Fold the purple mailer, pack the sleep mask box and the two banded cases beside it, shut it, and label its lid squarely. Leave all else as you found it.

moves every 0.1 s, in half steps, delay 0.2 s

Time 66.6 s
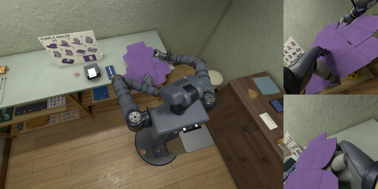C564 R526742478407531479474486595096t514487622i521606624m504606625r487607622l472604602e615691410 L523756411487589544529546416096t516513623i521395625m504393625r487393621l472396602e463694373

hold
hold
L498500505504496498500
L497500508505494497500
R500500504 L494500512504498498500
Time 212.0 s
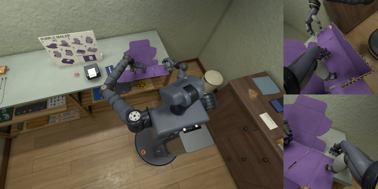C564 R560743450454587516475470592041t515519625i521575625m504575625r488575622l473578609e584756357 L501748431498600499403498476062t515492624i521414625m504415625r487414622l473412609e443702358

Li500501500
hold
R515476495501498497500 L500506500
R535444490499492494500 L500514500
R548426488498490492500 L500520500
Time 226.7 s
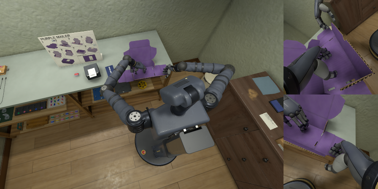C564 R560744421470593478480517597041t515519625i521575625m504575625r488575622l472578609e658685391 L502749431500600501403500476056t515486624i521413625m504417625r487414622l473412609e443703358

R460504519
R479506543
R485502558e482490513
R485494561
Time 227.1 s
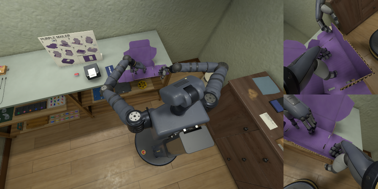C564 R549744420470593477480517596041t515519625i521575625m504575625r488575622l472578609e649686398 L502749431500600500403500476056t515486624i521413625m504417625r487414622l473412609e444703358

R476492560
R466502558
R458504547t501502499
R453502527t501504499
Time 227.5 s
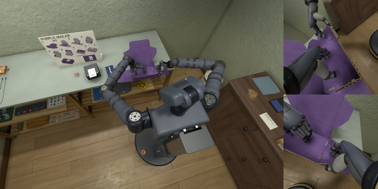C564 R546744432470593477480518596044t514517625i521575625m504575625r488575622l472578609e644685401 L502749431500600501403500476056t515486624i521413625m504417625r487414622l473412609e443703358

R452500507
R455500495
R459500484t502503500
R466500476t502502500
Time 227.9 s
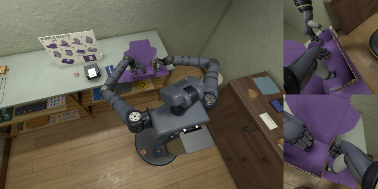C564 R536744438470593477480518596042t514518624i521575625m504575625r488575622l472578609e634686405 L502749431500600500403500476056t515486624i521413625m504417625r487414622l473412609e443703358

R475502470t502501500i501500500e485494505
R483502468t502499500
R488504470
R494506474
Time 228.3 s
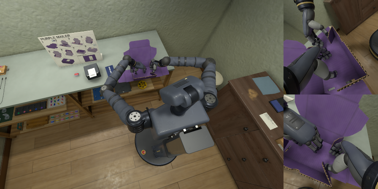C564 R529743433470593477480517596039t515521624i521575625m504575625r488575622l472578609e629686407 L502749431500600500403500476056t515486624i521413625m504417625r487414622l473412609e443703358

R496506482t501497501
R498504492
R499504498t501497501
hold
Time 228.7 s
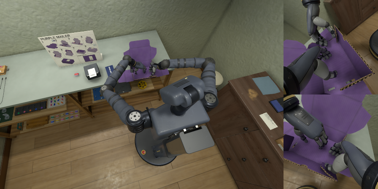C564 R528743427470593477480517596039t516521624i521575625m504575625r488575622l472578609e628686407 L502749431500600500403500476056t515486624i521413625m504417625r487414622l473412609e444703358

Rt500497500
hold
R501492511504500500500t499497500
R505470524517500503500
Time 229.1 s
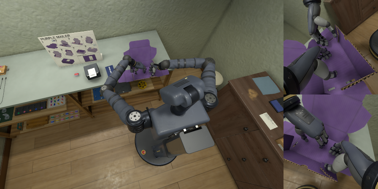C564 R528744426470593477480517596041t516519625i521575625m504575625r488575622l472578609e628686407 L502749431500600500403500476056t515486624i521413625m504417625r487414622l473412609e443703358

R505450524525500506500
R504440509525500506500t499499500
R512434503524500504500e523472493
R526432508521500503500t500501500e532464487
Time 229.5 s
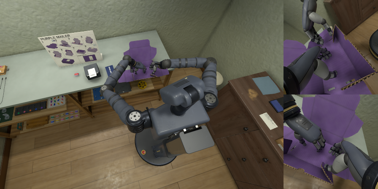C564 R529737429468594487479506598043t516517624i521575625m504575625r488575622l472578609e631684407 L502749431500600500403500476056t515486624i521413625m504417625r487414622l473412609e444703358

R545446521514500502500
R566470537505500502500
R559488536
R530498521
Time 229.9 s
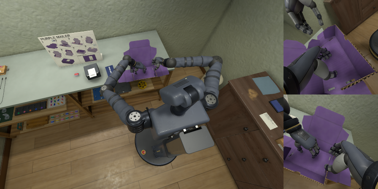C564 R535723431465594502480490597043t515518624i521575625m504575625r488575622l472578609e638678404 L502749431500600501403500476056t515486624i521413625m504417625r487414622l473412609e444703358

hold
hold
hold
R518522487513502494500t500492500i500509500m500509500r500509500l500509500
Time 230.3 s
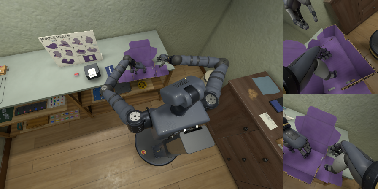C564 R543721436464593502480490597042t515518624i521575625m504575625r488575622l472578609e646678400 L502749431500600500403500476056t515486624i521413625m504417625r487414622l473412609e443703358

R541540469528504489500t500483500i500517500m500517500r500516500l500513499
R549546463532504487500t500476500i499524500m500524500r500521500l500517496
R549546463532504487500t500477498i499519500m500522500r500522499l500515494e526526481
R547548464532504487500t500486498r500515499l500511495e523528483
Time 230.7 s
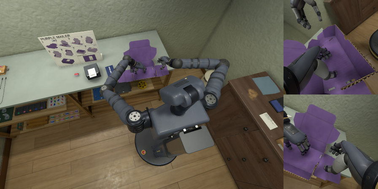C564 R548725433468594513480480596059t515510625i522584625m504584625r488584622l472587609e649681398 L502749431500600500403500476056t515486624i521413625m504417625r487414622l473412609e444703358

R547546464532504487500i500505499r500508499l500506497
R547546464530504488500m500502500
R546546467531504490500l500502499
R539548470531504492500
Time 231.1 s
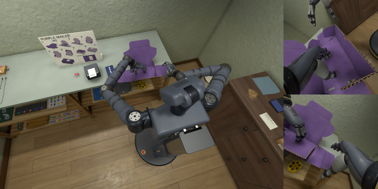C564 R559735425478590536481459589096t515488623i521604625m504606625r488606621l472602603e654687394 L502749431500600500403500476056t515486624i521413625m504417625r487414622l473412609e444703358

R531550472533504495500
R517550476533502500500e488552494
R506552480533500504500
R500552482533500509500e481566489
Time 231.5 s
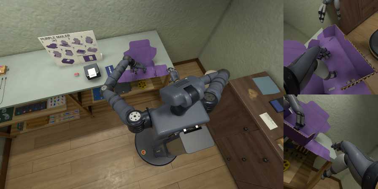C564 R569744418484580558481440578096t515488623i521605624m504606625r487606621l472604602e657698390 L502749431500600500403500476056t515486624i521413625m504417625r487414622l473412609e443703358

R501554484533500509500e487572477
R503558488533498509500e489574468
R503566492533496509500e490574460
R504578498533494509500e485570463
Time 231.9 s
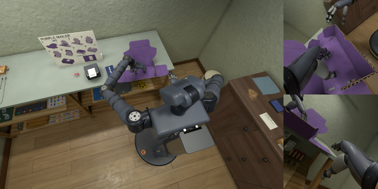C564 R570754414480562576484421560096t515488623i521605624m504606625r487606621l472604602e653712387 L502749431500600500403500476056t515486624i521413625m504417625r487414622l473412609e444703358

R504580509530494508500e478562468
R499552531518496505500e484538481
R491520551
R487504557
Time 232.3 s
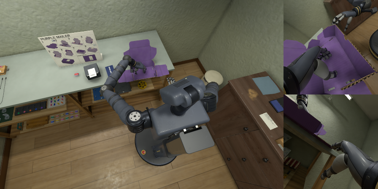C564 R571771414473538589489408536096t515488623i521605624m504606625r487606621l472604602e649729379 L502749431500600500403500476056t515486624i521413625m504417625r487414622l473412609e443703358

R490498549
R493482528
R498466510
R500474504
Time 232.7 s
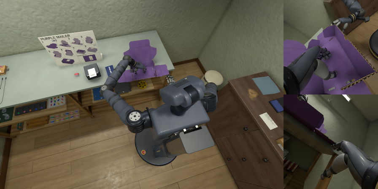C564 R569771424473537589489407536096t515488623i521605624m504606625r487606621l472604602e648728380 L502749431500600500403500476056t515486624i521413625m504417625r487414622l473412609e443703358

R499492503
hold
hold
R506490504t500508501i500496501m500496499r500495500l500498501
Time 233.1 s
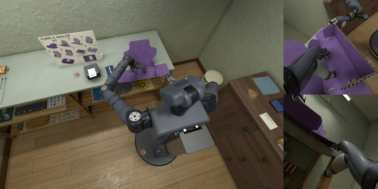C564 R569766425473538589489407536096t515488623i521605624m504606626r487606621l472604602e650726381 L502749431500600500403500476056t515486624i521413625m504417625r487414622l473412609e443703358

R511476504t500516501i500488501m500488499r500487500l500492504
R504464505490500498500t500515501i500486501m500488500r500487500e522468505
R497456504482500495500t500512500i500489500m500487500r500488500
R491454504479500492500t500513500i500490500m500488500r500487500l500494503
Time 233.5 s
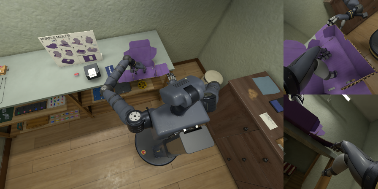C564 R571761425473540588489408539077t515502624i521593626m504595625r488595621l472598606e653722381 L502749431500600500403500476056t515486624i521413625m504417625r487414622l473412609e443703358

R489454505479500492500t500513500i500489500m500488500r500488500l500487503
R488456503477496493500t500506500i500490500m500490500r500489500l500487502
R489456501474492492500t500503500i500496500m500495500r500495500l500491501
R487458502473490491500t500498500m500501500r500497500l500495500
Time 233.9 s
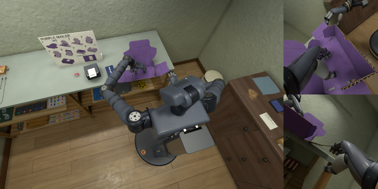C564 R569753425475553581484415551051t515515624i521581626m504580625r488582621l473587609e657716381 L502749431500600500403500476056t515486624i521413625m504417625r487414622l473412609e443703358

R486460502473490491500t500511499i500495499m500498500l500496500e519450507
R484460503473490491500t502526494i500486497m500493498r500499500e513450509
R482462504472488489500t503540487i500479495m500487497
R484468508475480490500t499491501i501507501m500501501
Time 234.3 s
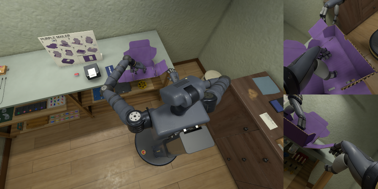C564 R567744424474570567475428565039t515520624i520573625m504577625r488577621l473579609e662706382 L502749431500600500403500476056t515486624i521413625m504417625r487414622l473412609e443703358

R487472510480472490500i501517503m500506502
R491480513485474492500i501519503m500509502
R493486512490480494500i500512501m500503500
R493490512491482495500i500507500
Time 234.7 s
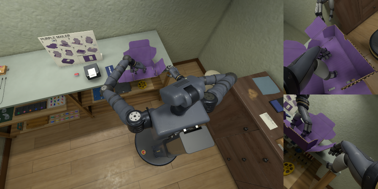C564 R564737424471581550458442570037t515522624i521573625m504575625r488577621l473579609e666695381 L502749431500600501403500476056t515486624i520413625m504417625r487414622l473412609e444703358

R492490511491482495500i500504500m500499500
R492490511493482494500i500501500
R491492509492480493500i500499500
R490492511492480493500i500498500
